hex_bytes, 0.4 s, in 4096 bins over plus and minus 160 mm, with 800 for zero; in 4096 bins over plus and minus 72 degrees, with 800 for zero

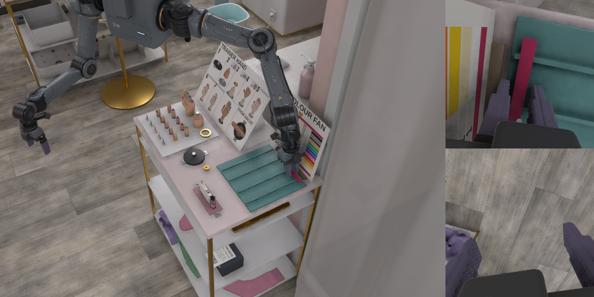R -838 1400 1386, 0 100 0, -86 0 51, 94. L 272 1288 1144, 14 99 -3, -87 11 -49, 24. Base. Camera 2097, 0 71 70, 100 0 0

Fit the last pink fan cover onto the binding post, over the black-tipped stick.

8008008008008008000008018008008037F9801FC5800800800
